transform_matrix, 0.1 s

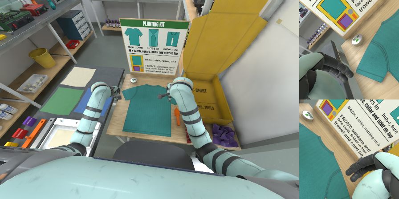R 428 -59 1009, 0 0 -100, 100 9 0, 53, tips 13 7 105, 18 74 106, 3 71 105. L 444 270 925, 0 -1 -100, -100 -9 0, 50, tips 13 -8 105, 18 -70 106, 3 -71 105. Base. Head 7 55. Camera 75 10 1489, 54 7 -84, 12 -99 0
right matrix: -0.095 0.996 0.001 0.428 0.995 0.095 -0.004 -0.059 -0.005 0.000 -1.000 1.009; gripper: 0.053; thumb: 0.013 0.007 0.105; index: 0.018 0.074 0.106; middle: 0.003 0.071 0.105
left matrix: 0.091 -0.996 -0.001 0.444 -0.996 -0.091 -0.006 0.270 0.005 0.002 -1.000 0.925; gripper: 0.050; thumb: 0.013 -0.008 0.105; index: 0.018 -0.070 0.106; middle: 0.003 -0.071 0.105
base: 0.000 0.000 0.000
head: 0.116 0.968

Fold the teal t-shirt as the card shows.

right matrix: -0.155 0.988 -0.001 0.412 0.988 0.155 0.004 -0.031 0.004 -0.001 -1.000 1.002; gripper: 0.038; thumb: 0.013 0.012 0.105; index: 0.018 0.063 0.106; middle: 0.003 0.066 0.105
left matrix: 0.143 -0.990 -0.003 0.462 -0.990 -0.143 0.002 0.271 -0.003 0.003 -1.000 0.922; gripper: 0.040; thumb: 0.013 -0.014 0.105; index: 0.018 -0.068 0.106; middle: 0.003 -0.070 0.105
